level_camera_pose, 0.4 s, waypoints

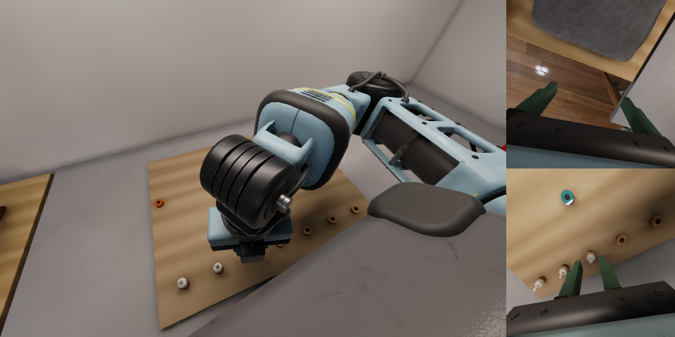R -5 357 111, 0 100 0, 100 0 10, 30. L -545 239 -147, 0 100 0, 87 0 50, 110. Base. Head -30 50. Camera 420, 0 77 64, 100 0 0
R499589278500600500600500510030 L364560213500600500587500550110 B500500500 E500500

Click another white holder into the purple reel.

R499595278
